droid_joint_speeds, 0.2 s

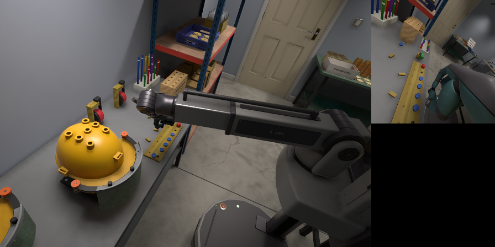R joints -13 85 162 -34 -105 120, 650 30 153, 0 -4 -100, -33 -94 3, 0, tips 18 36 104, 20 58 104, 7 32 70, -8 29 64, -17 31 56. Torso joints 689. Base. Camera 395 671 782, 18 -74 -65, -91 -38 18

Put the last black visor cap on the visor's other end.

[-0.32, 0.19, 0.021, -0.06, -0.14, -0.18, 1.00, 0.000, 0.000, 0.000, 0.000, 0.000, 0.000, 0.000, 0.000, 0.000, 0.000, 0.000, 0.000, 0.000, 0.000, 0.000, 0.000, 0.000, 0.000, 0.00]
